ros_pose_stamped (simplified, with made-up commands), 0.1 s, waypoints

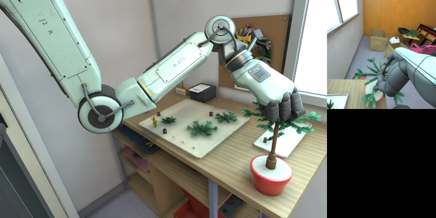R 536 -252 245, 36 -8 -93, -22 -97 0, 5, tips 22 37 128, 24 71 131, 8 53 80, -14 50 72. Camera 73 -480 521, 44 78 -44, 84 -54 -12
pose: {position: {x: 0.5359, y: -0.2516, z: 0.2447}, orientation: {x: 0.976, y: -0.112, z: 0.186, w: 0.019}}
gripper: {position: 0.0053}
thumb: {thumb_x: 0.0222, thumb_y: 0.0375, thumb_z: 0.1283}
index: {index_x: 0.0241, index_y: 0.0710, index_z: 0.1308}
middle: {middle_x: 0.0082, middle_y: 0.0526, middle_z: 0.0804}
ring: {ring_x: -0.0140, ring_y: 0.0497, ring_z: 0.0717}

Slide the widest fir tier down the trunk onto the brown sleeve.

pose: {position: {x: 0.5360, y: -0.2515, z: 0.1816}, orientation: {x: 0.976, y: -0.111, z: 0.188, w: 0.020}}
gripper: {position: 0.0000}
thumb: {thumb_x: 0.0225, thumb_y: 0.0410, thumb_z: 0.1269}
index: {index_x: 0.0250, index_y: 0.0660, index_z: 0.1288}
middle: {middle_x: 0.0082, middle_y: 0.0536, middle_z: 0.0784}
ring: {ring_x: -0.0140, ring_y: 0.0507, ring_z: 0.0697}
